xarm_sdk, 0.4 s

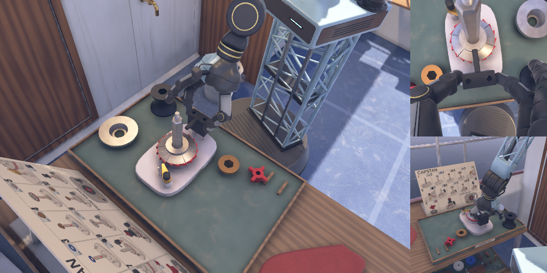R 556 268 120, 41 10 -91, 22 -98 0, 53, tips 0 -39 176, 30 95 176, 0 37 178, -30 95 176. Camera 820 709 699, -33 -51 -79, -88 47 7
arm.set_servo_cartesian([555.8, 267.8, 120.4, -179.8, -24.8, 12.7])
arm.set_gripper_position(294)
arm.move_thumb(0.0, -39.3, 175.7)
arm.move_index(30.3, 95.1, 176.0)
arm.move_middle(0.0, 36.7, 177.8)
arm.move_ring(-30.3, 94.8, 176.2)

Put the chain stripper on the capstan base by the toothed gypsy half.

arm.set_servo_cartesian([555.1, 268.1, 102.6, -179.7, -24.8, 12.6])
arm.set_gripper_position(213)
arm.move_thumb(0.0, -18.7, 170.1)
arm.move_index(30.3, 94.7, 176.1)
arm.move_middle(0.0, 5.2, 168.1)
arm.move_ring(-30.3, 95.2, 176.1)
